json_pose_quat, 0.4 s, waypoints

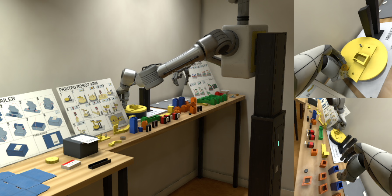R 527 -156 192, 0 0 -100, 67 75 0, 43, tips 14 21 134, 26 80 135, 7 80 135, -11 43 71. L 702 244 87, 0 0 -100, -89 46 1, 22, tips 16 -33 134, 25 -72 135, 6 -70 135, -11 -45 63. Base. Camera -758 2057 604, 57 -80 -20, -82 -58 0
{"right": {"position": [0.527, -0.156, 0.192], "rotation": [0.001, -0.357, -0.934, 0.001], "gripper": 0.043, "thumb": [0.014, 0.021, 0.134], "index": [0.026, 0.080, 0.135], "middle": [0.007, 0.080, 0.135], "ring": [-0.011, 0.043, 0.071]}, "left": {"position": [0.702, 0.244, 0.087], "rotation": [0.001, 0.519, -0.855, -0.003], "gripper": 0.022, "thumb": [0.016, -0.033, 0.134], "index": [0.025, -0.072, 0.135], "middle": [0.006, -0.070, 0.135], "ring": [-0.011, -0.045, 0.063]}, "base": [0.000, 0.000, 0.000]}

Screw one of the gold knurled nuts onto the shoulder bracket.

{"right": {"position": [0.527, -0.157, 0.192], "rotation": [0.001, -0.354, -0.935, -0.001], "middle": [0.007, 0.081, 0.135]}, "left": {"position": [0.702, 0.243, 0.087], "rotation": [0.001, 0.831, -0.557, 0.000], "gripper": 0.021, "thumb": [0.016, -0.033, 0.133], "index": [0.025, -0.071, 0.135], "middle": [0.006, -0.069, 0.134], "ring": [-0.011, -0.044, 0.064]}, "base": [0.000, 0.001, 0.000]}
